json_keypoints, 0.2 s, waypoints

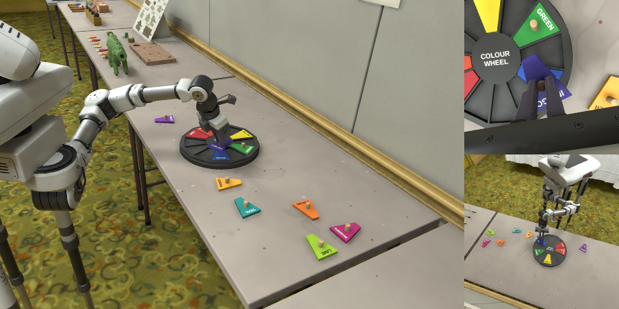R 627 372 94, 25 26 -93, 72 -70 0, 12. Base. Camera 766 -713 715, -8 85 -53, 99 11 4
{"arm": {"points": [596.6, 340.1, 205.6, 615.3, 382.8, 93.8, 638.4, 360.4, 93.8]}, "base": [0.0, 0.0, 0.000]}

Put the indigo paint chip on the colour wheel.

{"arm": {"points": [560.5, 347.9, 195.0, 580.0, 387.8, 83.1, 595.6, 375.1, 83.1]}}
